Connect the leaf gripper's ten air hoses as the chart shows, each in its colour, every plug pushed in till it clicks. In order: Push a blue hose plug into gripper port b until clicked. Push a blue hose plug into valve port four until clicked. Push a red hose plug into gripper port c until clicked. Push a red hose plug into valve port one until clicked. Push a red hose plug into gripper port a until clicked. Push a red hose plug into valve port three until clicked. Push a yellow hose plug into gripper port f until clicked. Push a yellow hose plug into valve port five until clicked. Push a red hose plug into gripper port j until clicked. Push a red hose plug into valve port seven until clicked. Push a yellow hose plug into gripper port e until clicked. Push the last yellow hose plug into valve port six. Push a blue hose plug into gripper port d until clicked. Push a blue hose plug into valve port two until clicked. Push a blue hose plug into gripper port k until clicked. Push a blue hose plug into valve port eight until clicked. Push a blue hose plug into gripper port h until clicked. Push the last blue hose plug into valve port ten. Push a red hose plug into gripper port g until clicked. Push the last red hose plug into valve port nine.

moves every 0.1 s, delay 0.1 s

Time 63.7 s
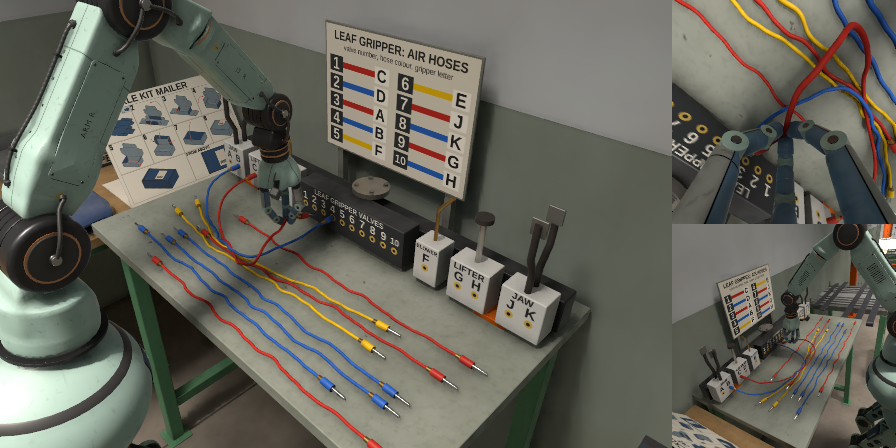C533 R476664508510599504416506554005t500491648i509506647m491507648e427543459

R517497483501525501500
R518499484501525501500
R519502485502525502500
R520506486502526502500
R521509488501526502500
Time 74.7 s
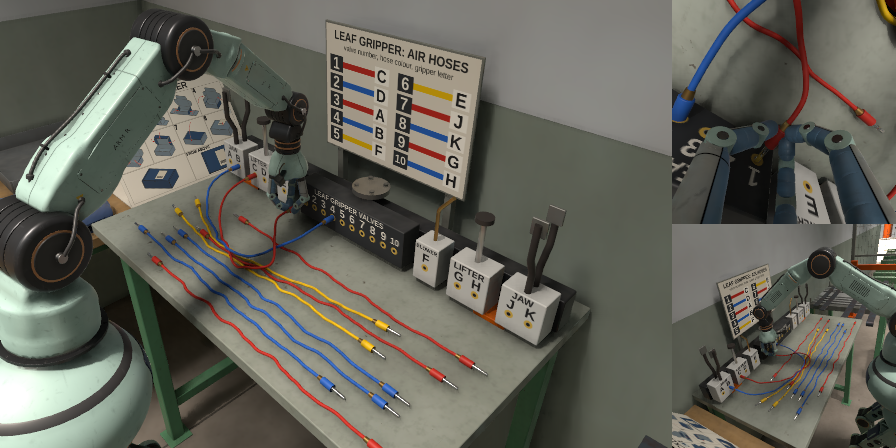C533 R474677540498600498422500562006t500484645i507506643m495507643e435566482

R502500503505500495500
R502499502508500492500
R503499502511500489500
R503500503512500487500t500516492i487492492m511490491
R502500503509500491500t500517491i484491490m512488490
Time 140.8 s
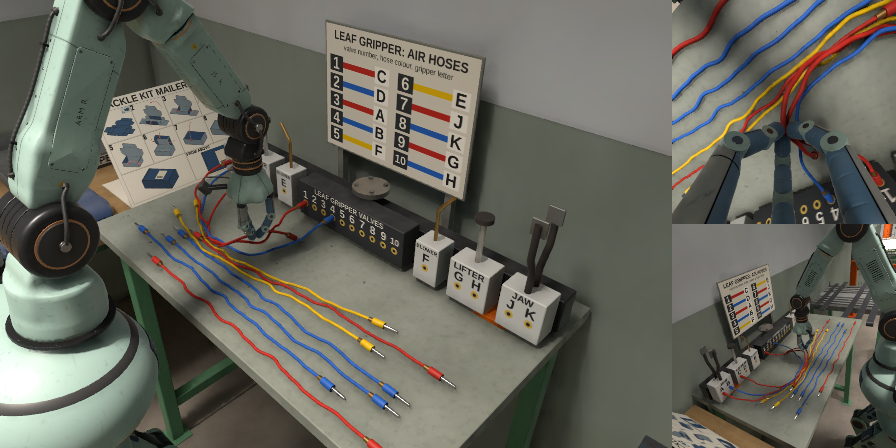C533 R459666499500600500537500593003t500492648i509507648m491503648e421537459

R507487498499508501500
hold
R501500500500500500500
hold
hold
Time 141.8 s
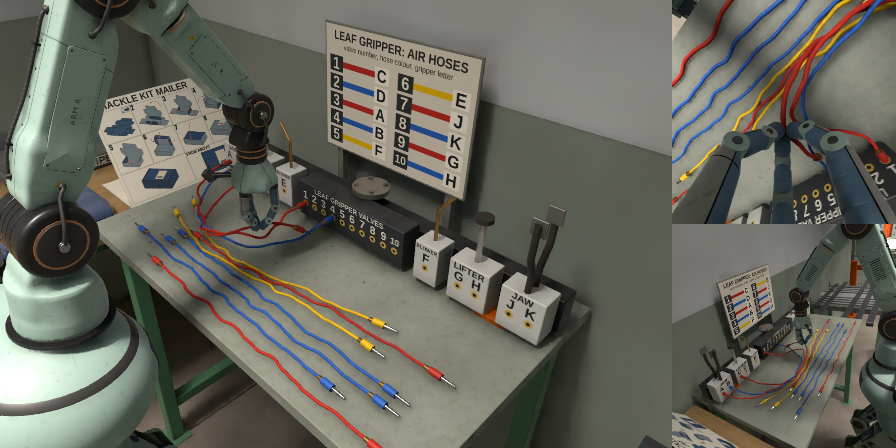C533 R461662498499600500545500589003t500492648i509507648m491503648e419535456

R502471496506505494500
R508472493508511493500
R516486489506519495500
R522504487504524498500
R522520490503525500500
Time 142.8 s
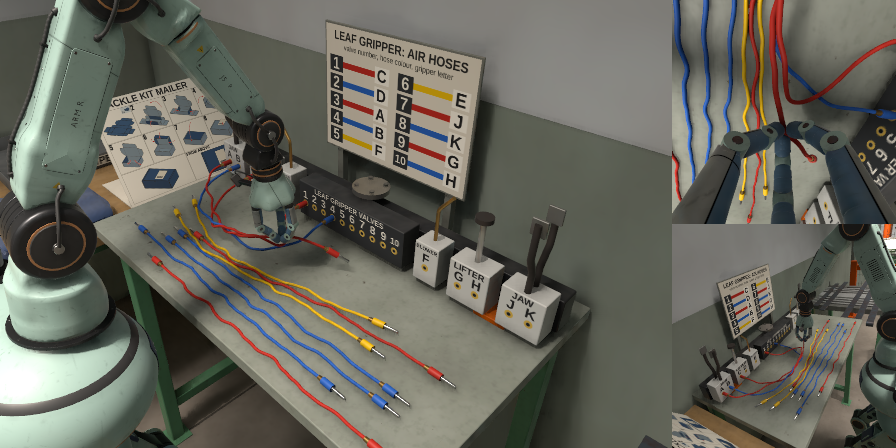C533 R474668493510599507589488545003t500492648i509506648m492503648e423536455

R500536504496501505500
R500532503497500505500
R500524502498499503500
R499518501498499502500
R499509501
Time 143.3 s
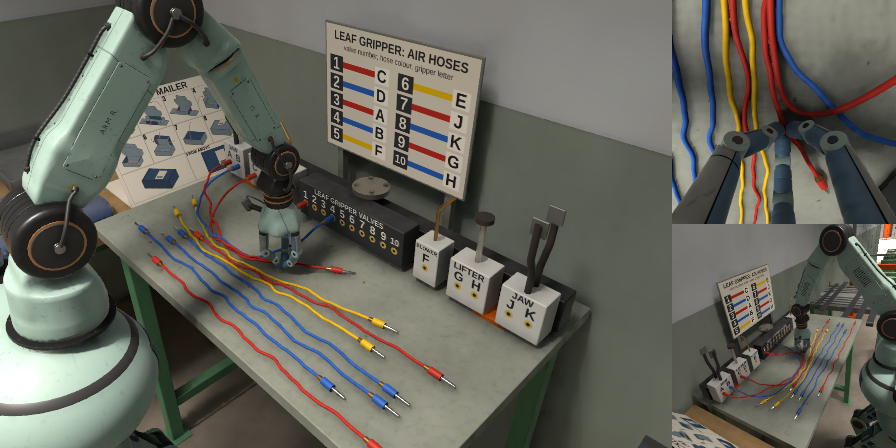C533 R474685495501600500590499544003t500492648i509506648m492503648e437548466

Ri484489490
Rt500508495i490493493m510496493
R500499500t500495498i501500497m498503497
Rt500487499i510504499m490508499
R500498500t500485499i510505499m488509500
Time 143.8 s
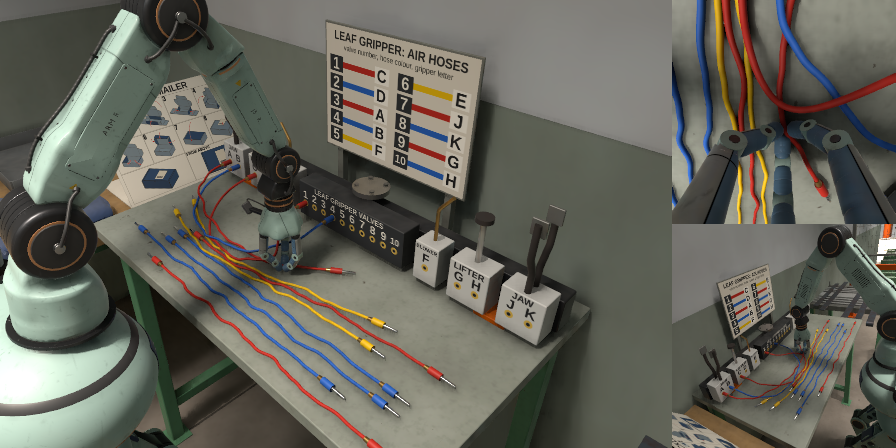C533 R474687495501600500590499544006t500490646i511507647m491503645e438549467

R500497500i510505500m489508501
R500496500t500496500i504503500m495503501
R500492500i501501500
R500489500
R500492500
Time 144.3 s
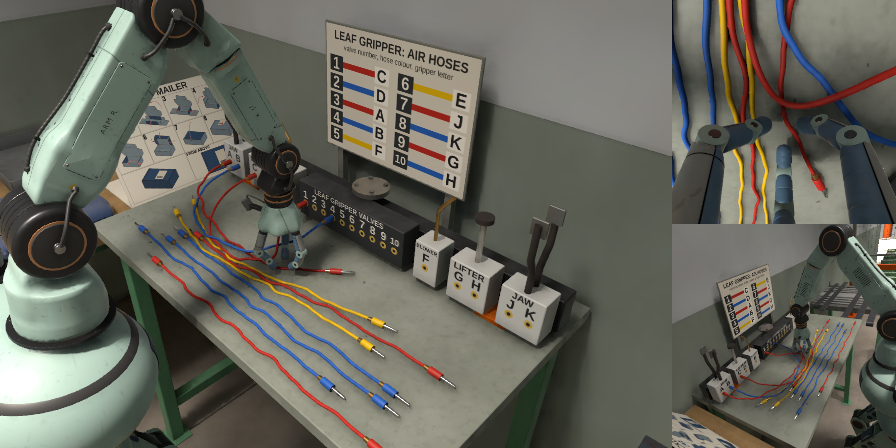C533 R474684495501600500590499544031t500477646i520512646m480512647e437548467

hold
R500500500
hold
R501498499
R508490498501500498500
R516483497502499496500
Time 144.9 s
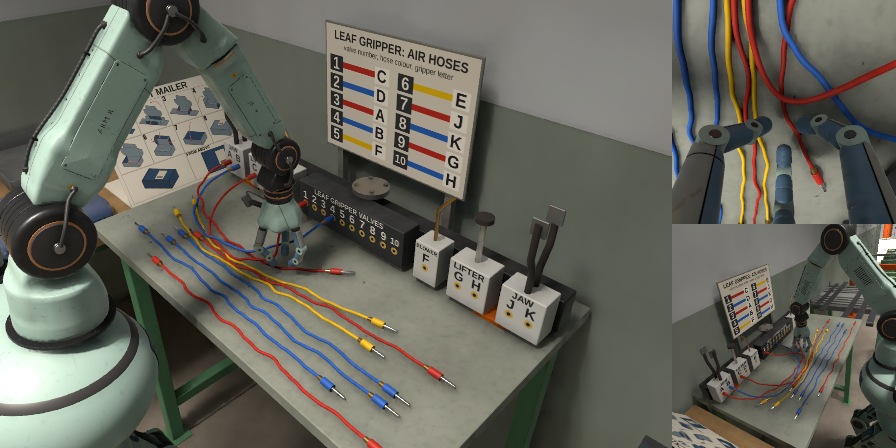C533 R474682495501600500590499544031t500477646i520512646m480512647e436547465

R519486496502488497500
R519493496500477499500
R517498497499472499500
R515500497498470499500
R514500497498469500500
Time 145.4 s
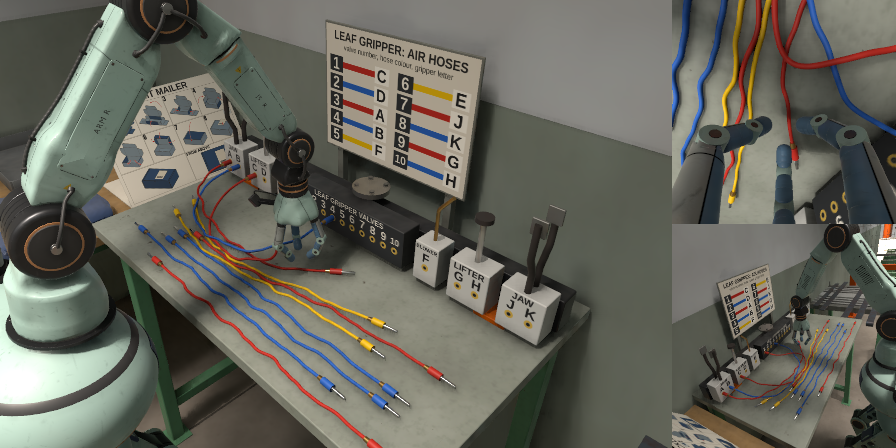C533 R484677493504600502570495571031t500477646i520512646m480512647e436545462

R514501497498469501500
R514502497499470500500
R513504498499470500500
R512506498498472501500
R511509498498475502500
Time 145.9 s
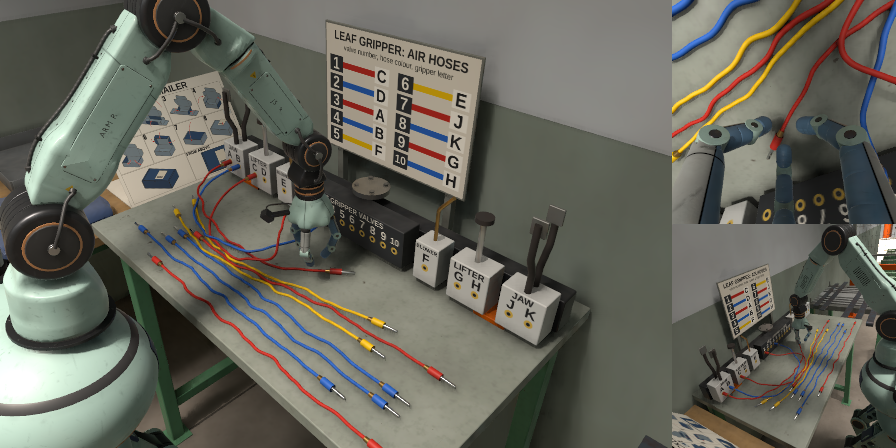C533 R491678491503600501520498598031t500477646i520512646m480512647e441548462

R509511498499482502500
R507511499500489501500
R504507499500495500500
R501502499500498500500
R500500500
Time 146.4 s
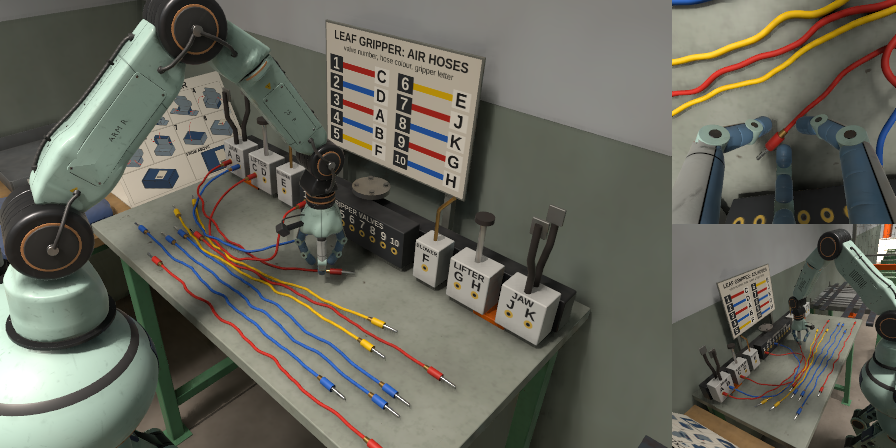C533 R495682491500600500495500600031t500477646i520512646m480512647e446553463

R500500500
R501501501
R508502503499501500500
R515504506499503500500
R515505506500503500500
R511506505t500503500i498498500m502499499
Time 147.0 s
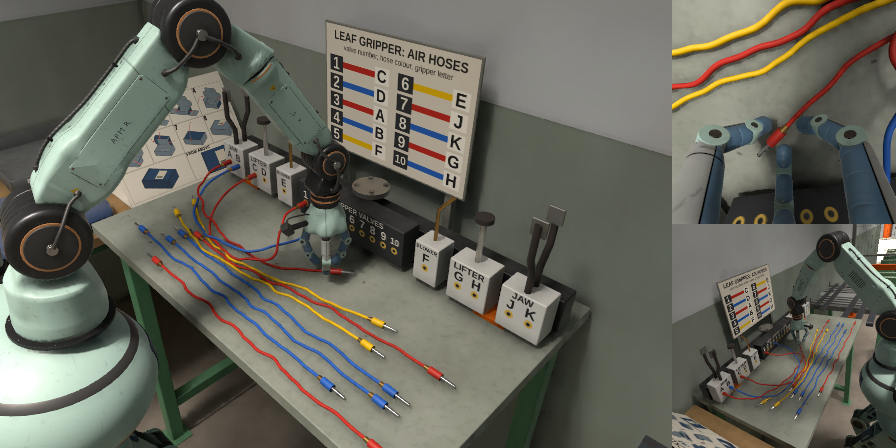C533 R498683492500600499497501600031t500477646i520512646m480512647e448555464

R506508503500501500500t500505498i494496498m507496497
R502511501t500504500i497498500m504498500
R500510500t500502499i497499499m503498499
R500507500499500499500t500508497i491495496m509495496
R500503501494500500500t500503501i498499501m503498501
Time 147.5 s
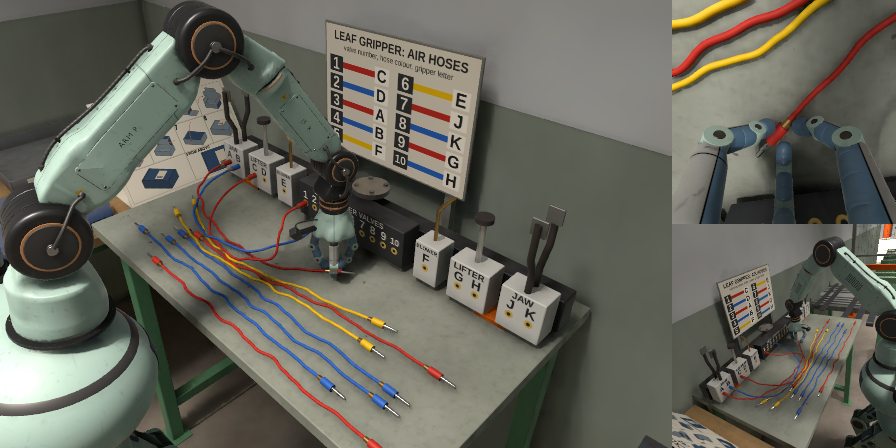C533 R501688493500600499499501600021t500481646i516509646m484509646e452560466

R500501503489500502500t500497502m496502502
R500501503491500501500i500499502
R500502501496500500500i499498502
hold
Ri498498501
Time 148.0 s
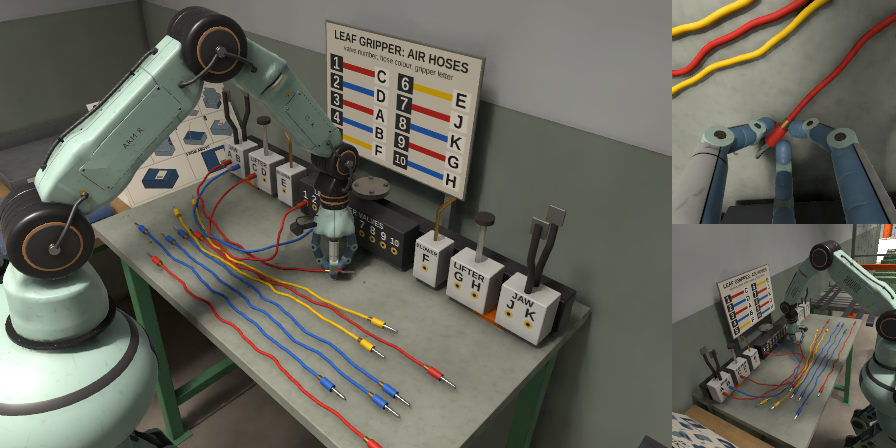C533 R501688494499599488499512599018t500479647i512507646m486508645e452562470

Ri497498500
Ri497498500
Ri497498500
Ri497498500
Ri497498500
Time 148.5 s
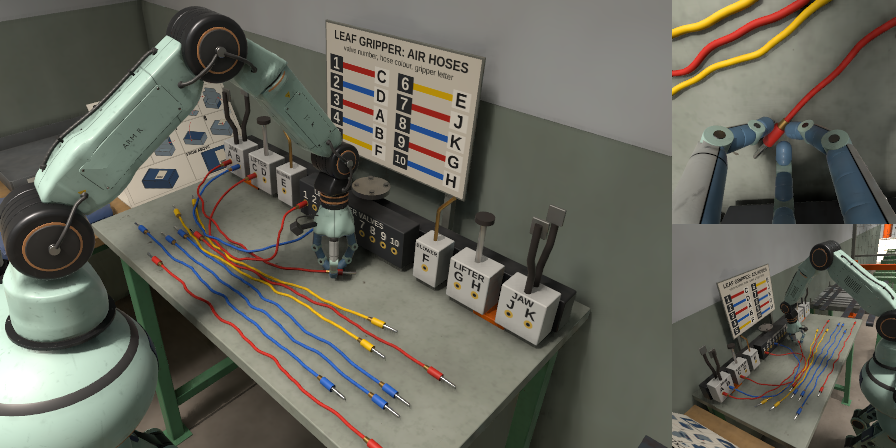C533 R501688494499599488499512599016t500479647i508505646m485509645e452562470

Ri497498500
Rt500504498i498499499m501500500
Rt500513495i489494493m511494495
Rt500520490i480489484m520489488
Rt500522489i478486482m521487486
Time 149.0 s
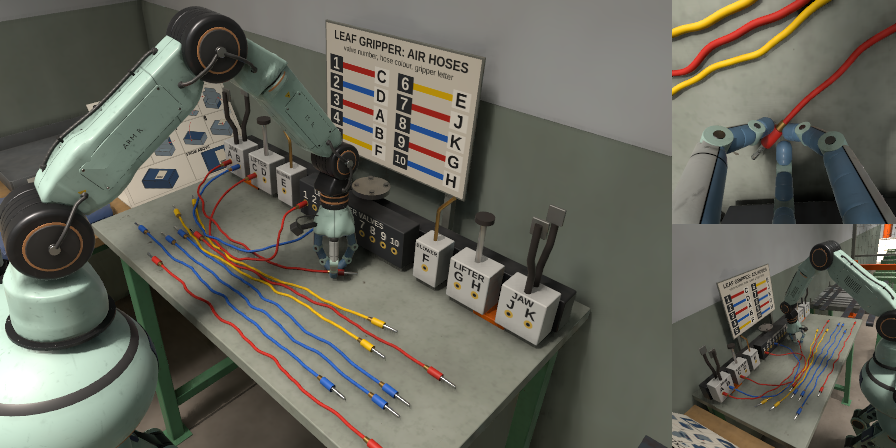C533 R501688494499599488499512599011t500481646i505504645m487508644e452562470

hold
R500500500m517490488
hold
Rt500518491i483486486m515491490
Rt500514494i487489490m511494494
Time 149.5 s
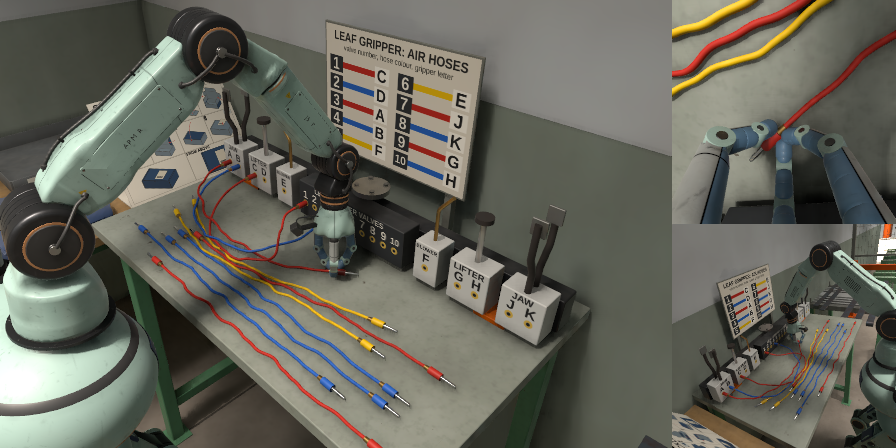C533 R501688494499599487499513599005t500483646i502505644m491505643e452562470

hold
hold
Rt500517491i484487487m514492491
Rt500519490i482486485m516490489
Rt500517491i483487486m515491490
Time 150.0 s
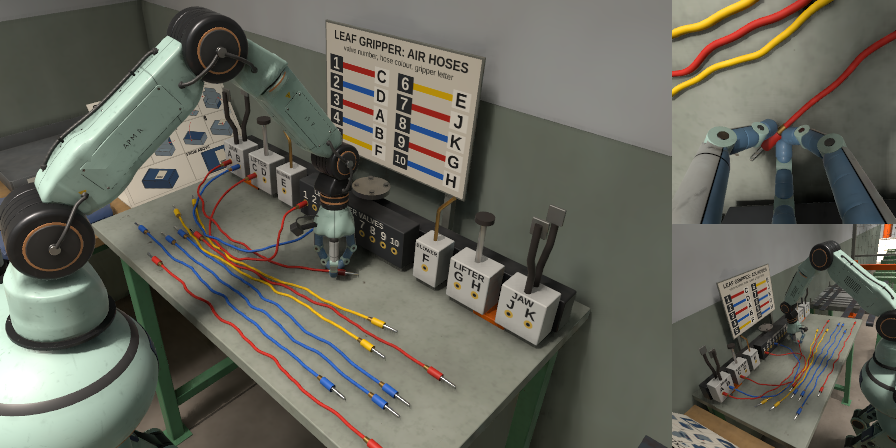C533 R501688494499599487499513599006t500483646i502505644m491505643e452562470

Rt500514493i486488489m512493493
hold
Rt500516492i485488488m513493492
R500498500t500519490i482486484m516491489
R499487501501498499500t500521489i480484482m519489487
R495474503502495497500t500518490i482486485m516491489
R485464505501490497500t500514493i486488489m512493493
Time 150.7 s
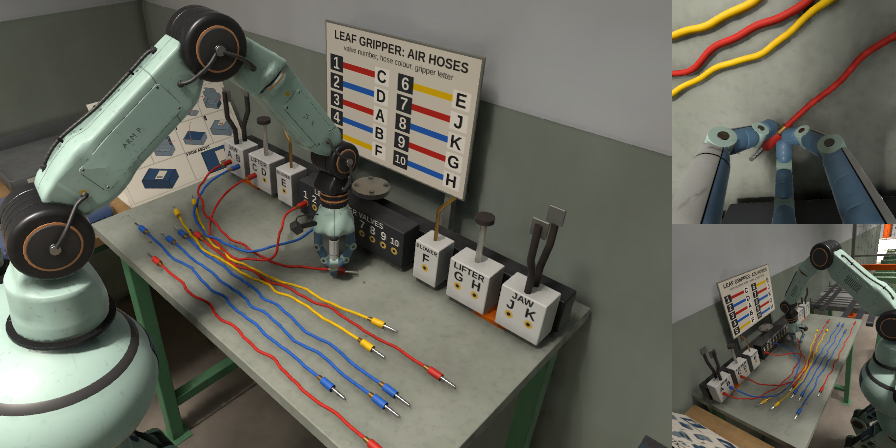C533 R501686494499599488498512599005t500484646i502505644m491506643e451561469

R473460506500483499500
R463465509499477501500
R457474511498473502500t500516492i484487487m514491491
R460485519497471502500t500519490i481485484m517490489
R467494529497470502500t500517491i483486486m515491490
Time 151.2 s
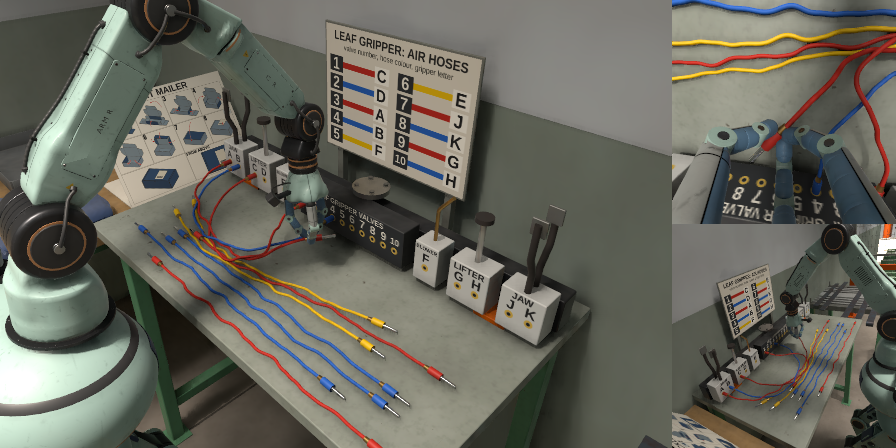C533 R485668498505599489464512593006t500484646i502505645m491506643e434545465

R482506540497472502500t500519490i482485484m517490489
R496515547498474501500t500521489i479484482m519489487
R506520543499479501500
R512521537500485500500m519489486
R514517526501492499500i479484481
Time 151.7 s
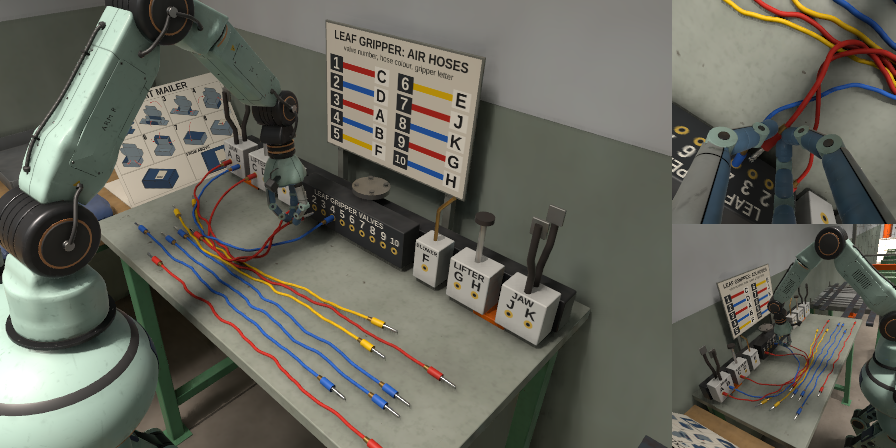C533 R477671519510599488424515563005t500484646i501505645m491505643e431551476

R513513517501496499500
R508507507501499499500t500518490i482485484m517490489
R503502502t500515492i486488488m513493492
hold
hold
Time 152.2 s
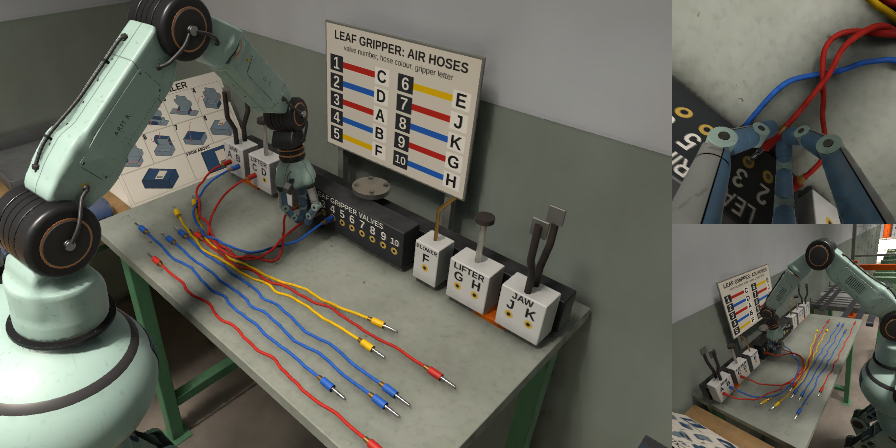C533 R482677527512599489419516557005t500484646i501505645m491506644e435558482

Rt500515493
R502501500499498502500
R503501500497496504500
R503500502
R503499504499499501500m513492492
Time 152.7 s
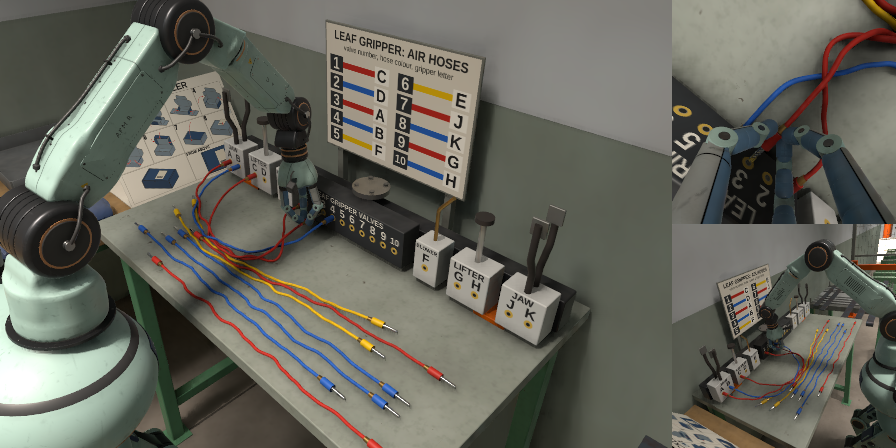C533 R483677527509599487417514554006t500484646i502505645m491506644e436559483

R503500503
R504501504
R504500504501500499500
R504499504
R504499504503500498500
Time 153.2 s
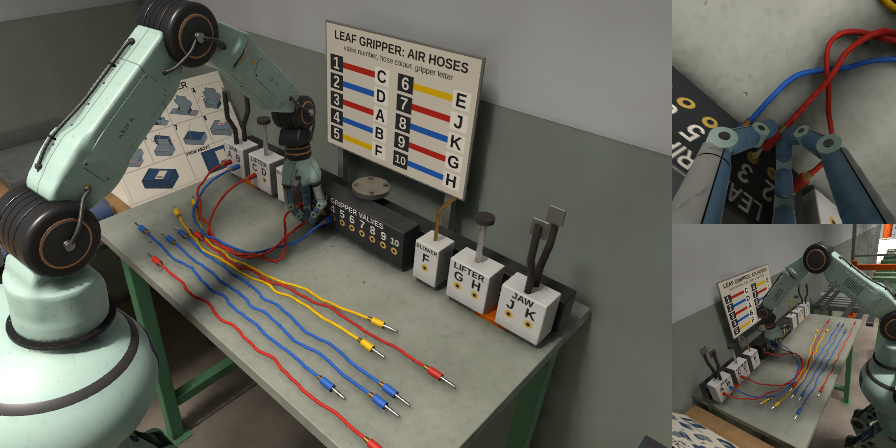C533 R485677529509599487417515553006t500484647i502505645m491506644e437561484

R504500504504500496500
R504500504506500493500t500518491i483486486m515491490
R504500504508500492500t500519489i480484483m517489488
R503500503506500495500t500521488i478483481m520488486
hold
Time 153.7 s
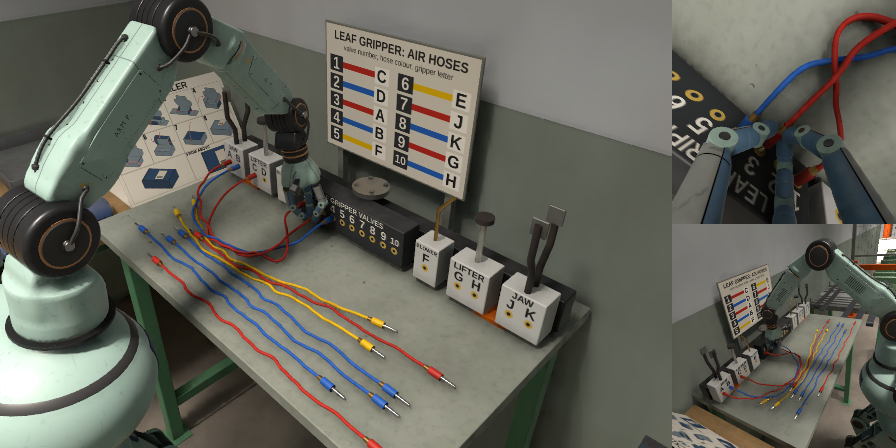C533 R487677530518598496418517555005t500484646i502505645m491506644e436558482

hold
hold
Rt500521488i478483480
hold
R501500501501500498500t500519489i481485483m517489487
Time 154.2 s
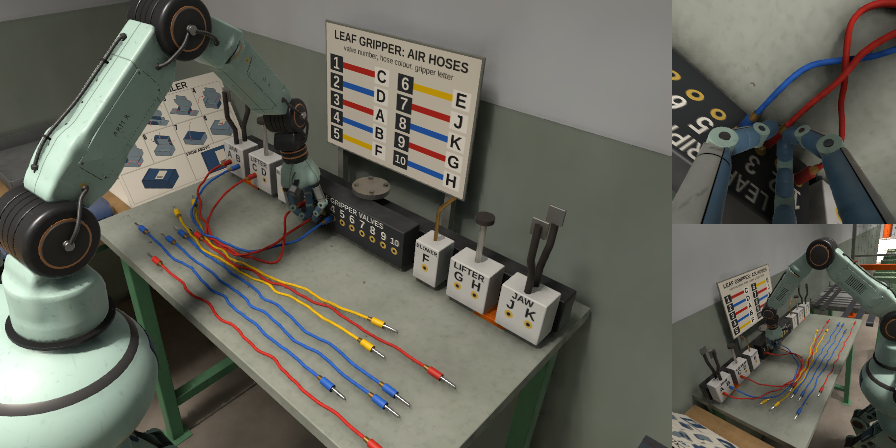C533 R487677530519598497419517555005t500484646i502505645m492506644e435557482

R500500500503500497500t500509495i495493493m506495495
R499501499505500496500t500497499i511503500m494502501
R499501498507500494500t500493501i517506502m489505503
R499501498508501491500t500493501i519507503
R499502498510501489500i517505502
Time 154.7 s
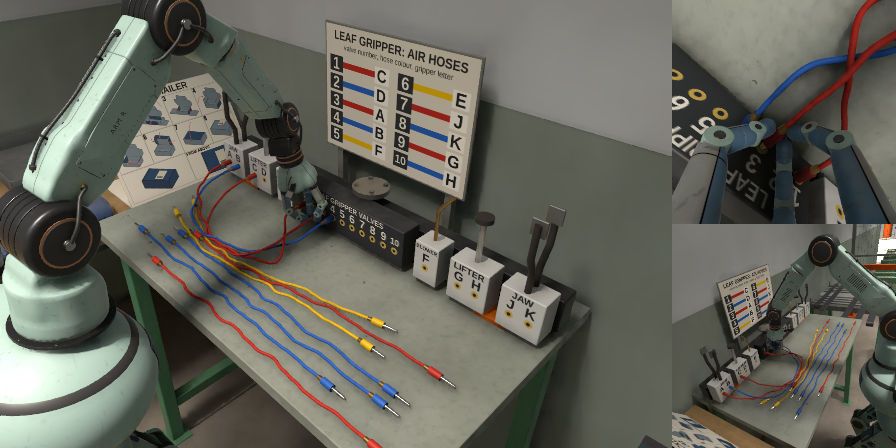C533 R487677530527596505420519557019t500480646i512509645m485509645e434555480

R499502499510501489500t500505500i503500501m503498501
R498502500509500491500t500506500i501500500m504498500
R498501500508500493500t500506500m505497500
R499501500505500496500t500505500i501501500m505497500
R500500500502500498500t500501500m505497500
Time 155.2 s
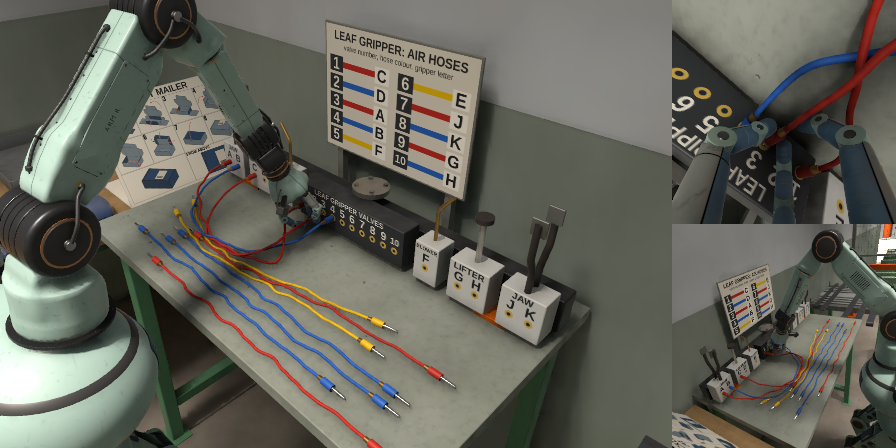C533 R487678530542588520424522561023t500482647i521512647m486508647e431551478

Rm503498500
Rt500511495i488493495m511493493
Rt500523488i474485485m524486482
Rt500532479i465480473m533480469
Rt500531479i470483476m531479470
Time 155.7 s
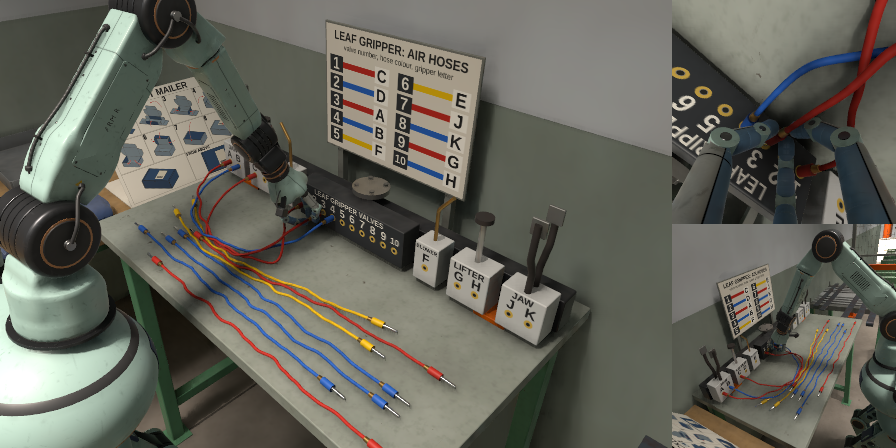C533 R487678530543588521425523562009t500485647i511507643m495508644e431551478

R499501501i476484479m526479473
Ri477484480m526479474
hold
hold
R502500502500500501500
R505500504501501501500
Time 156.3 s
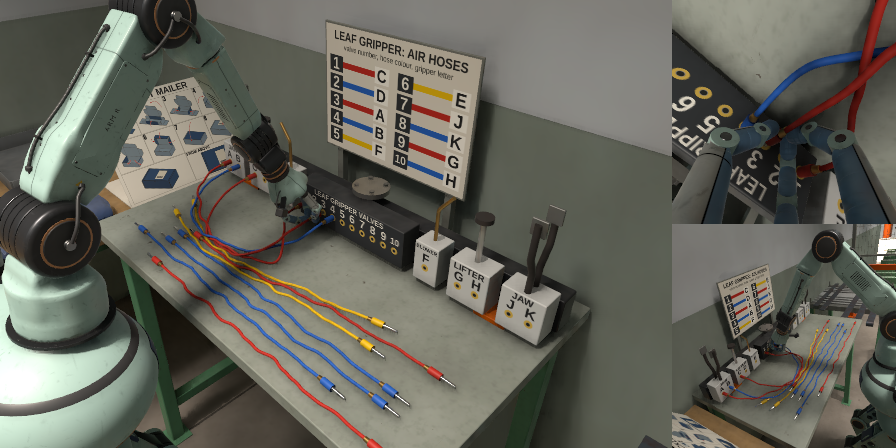C533 R487678530543588521425523562006t500485646i507507641m497507642e431551478

R506500506
R507500508501501500500
R508500509501502500500
R510500511502501500500
R511501512502501500500
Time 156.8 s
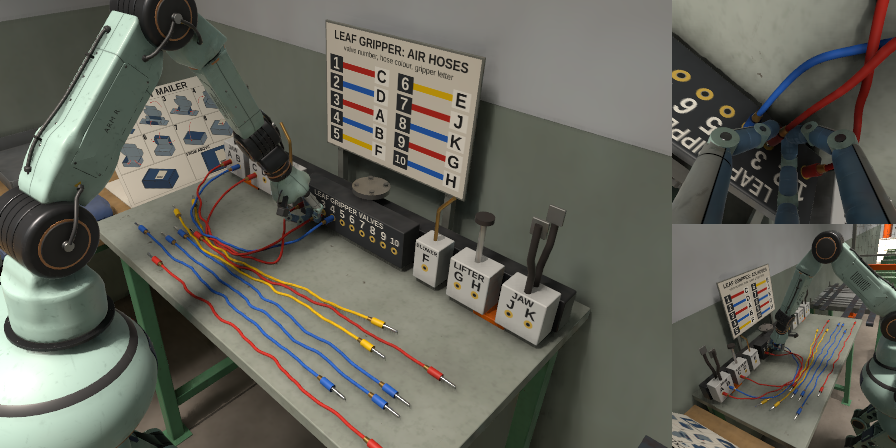C533 R489678531543588520427521565005t500486646i506507641m500508641e432552478

R512501512
R508501509
hold
hold
R502501504
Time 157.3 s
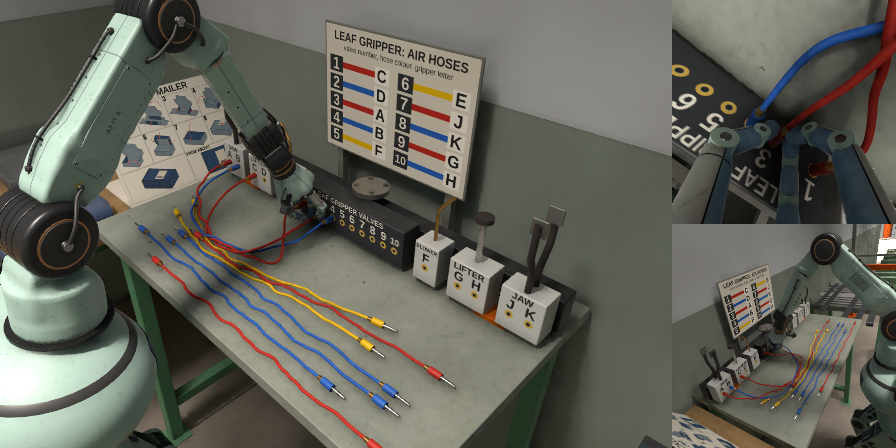C533 R490678533543588520428520567006t500486646i507507641m501508641e433554479

R499501500
R499501499
Rt500530480i478484481m523480476
Rt500522487i485488489m515484485
R500501501t500506496i500497500m497495498
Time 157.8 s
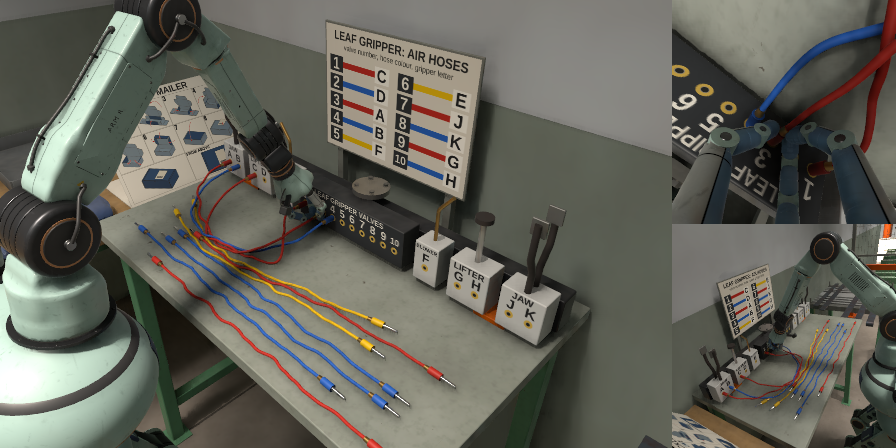C533 R490678533544588521428520567005t500486646i506507641m500508642e432553479

Rt500493500i512504505m483503504
R499501500t500492500i515505506m480505505
R499500498t500492501i514505506
R498499498t500496500i507503502m488503503
R497499497t500498501i502501500m488502503
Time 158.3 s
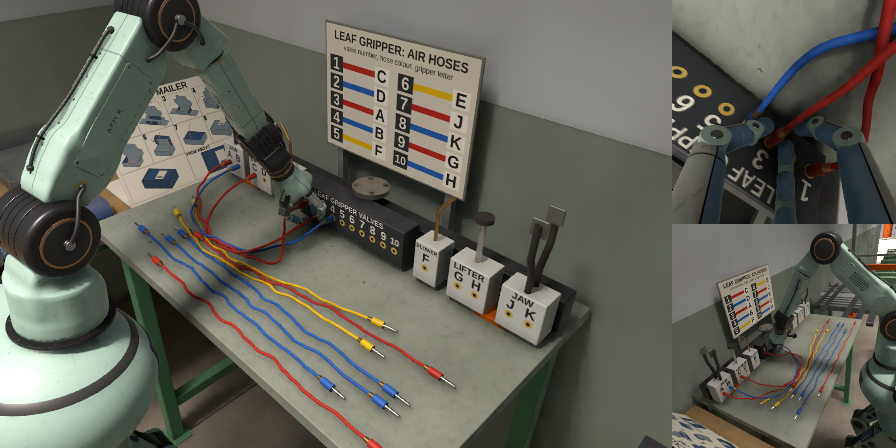C533 R489678532543588521428520566024t500479646i518511646m487511645e432553479

R497498497t500498501
R499498498i499499500m492501502
R500499499t500501500
Rt500501500m496500501
hold
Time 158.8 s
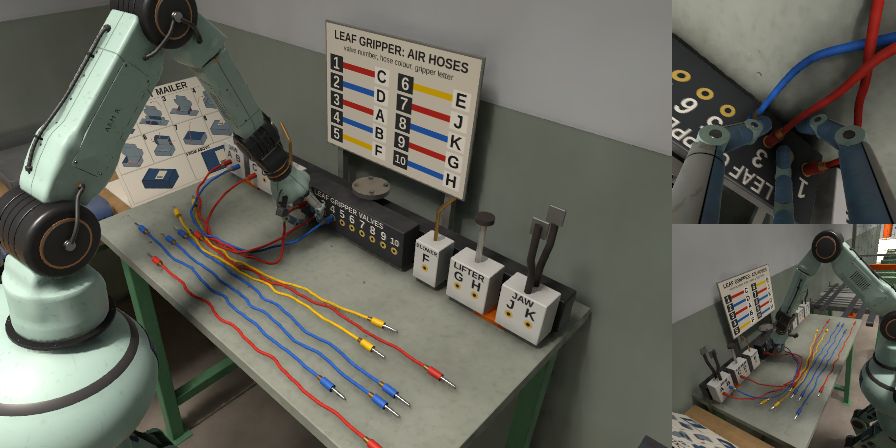C533 R488678531543588521428520566032t500477647i520511647m477513647e431552478

R500498500m498499500
R496488496501500500500
R492476492501500499500m499499500
R486472486497501499500m503500500
R482473483492501499500m504500499
R482479482490500502500
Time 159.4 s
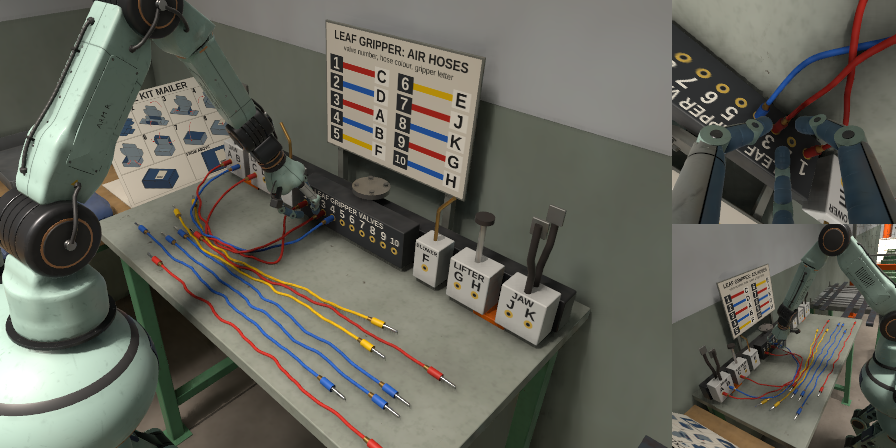C533 R485669527544587520428521566032t500477647i520511647m476512647e426545472

R482487483489501506500
R483491483489501509500
R483491483490501512500
R483492482493502515500
R483492483495502518500
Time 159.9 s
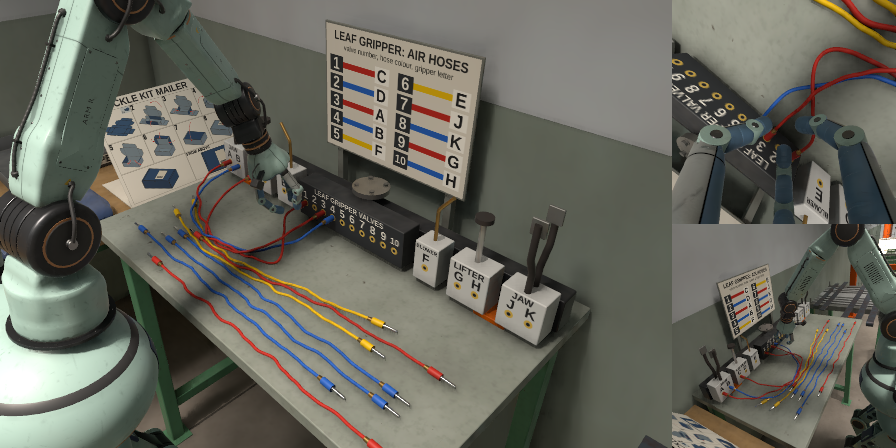C533 R475661517534594503426525563030t500477647i520511647m479512647e420539466

R484493483498501518500
R485493485500501516500
R487494486501501513500
R489496489501501509500
R494498494500501505500
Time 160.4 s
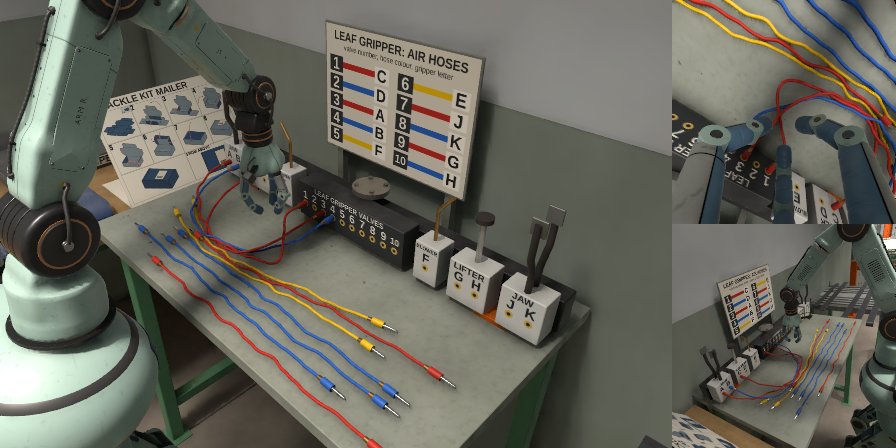C533 R466657509506600500423505564030t500477647i520511647m479512647e420537459

R498499498500500502500
R500500500
hold
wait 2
B500499500
B499495500
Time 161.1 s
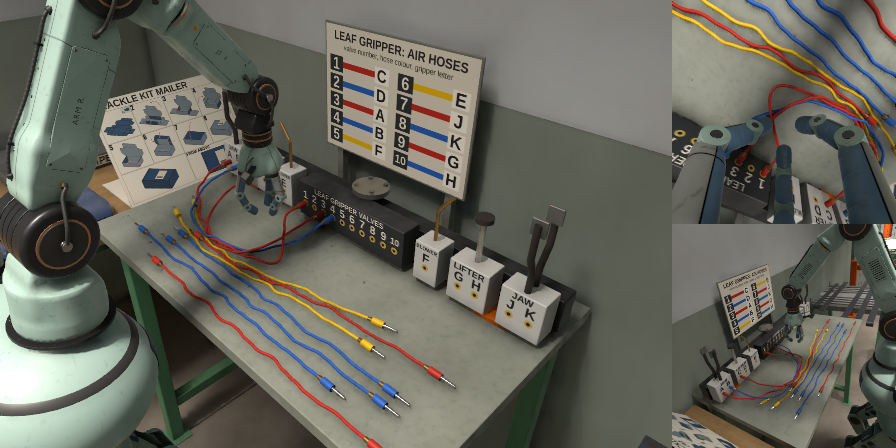C533 R464657507502600501423501564030t500477647i520511647m479512647e419536458

B497490500
B496485500
B495480500
B493476500
B492472500
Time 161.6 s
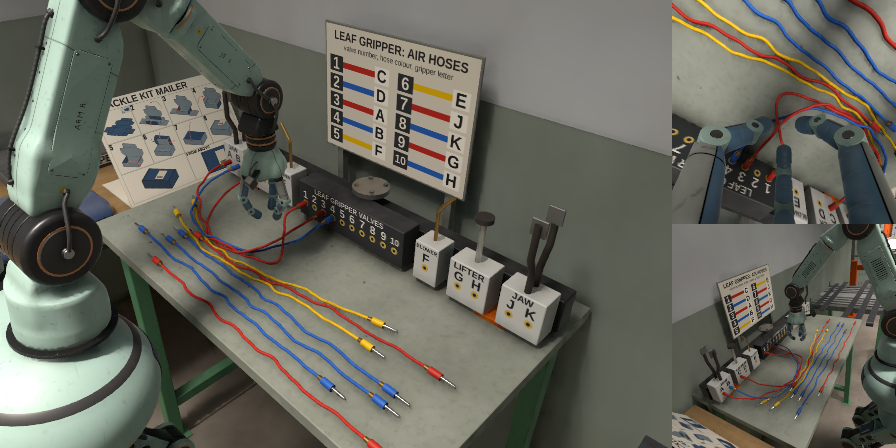C533 R467657502502600501423501564030t500477647i520511647m479512647e423536453

B492469500
B491466500
B490464500
B490464500
B490464500
